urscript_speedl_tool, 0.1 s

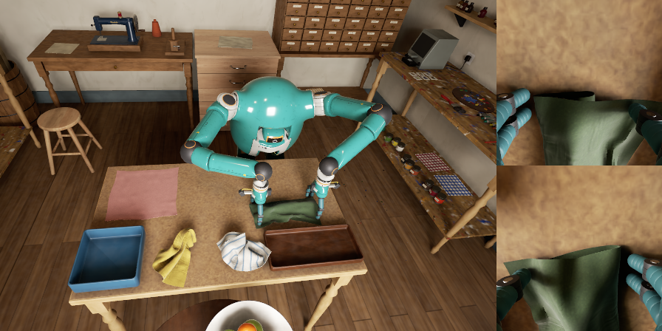R 106 984 761, 0 100 1, -13 -1 99, 103, tips 0 -61 145, 12 59 147, -12 59 147. L 356 984 807, -2 100 1, 13 1 -99, 106, tips 0 62 146, 12 -60 147, -12 -60 147. Base. Camera 1000, 5 69 72, 100 -7 0

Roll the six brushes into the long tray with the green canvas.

speedl(in_tool([0.004, -0.018, -0.001, 0.00, 0.00, 0.00]), a=5) # right
rq_move(35) # right
set_thumb([0.000, -0.018, 0.001]) # right
set_index([0.000, 0.000, 0.000]) # right
set_middle([0.000, 0.011, 0.000]) # right
speedl(in_tool([0.002, 0.012, 0.000, 0.00, 0.00, 0.00]), a=5) # left
rq_move(27) # left
set_thumb([0.000, 0.009, -0.005]) # left
set_index([0.000, 0.000, 0.000]) # left
set_middle([0.000, -0.016, 0.001]) # left
set_base([0.000, 0.000, 0.00])
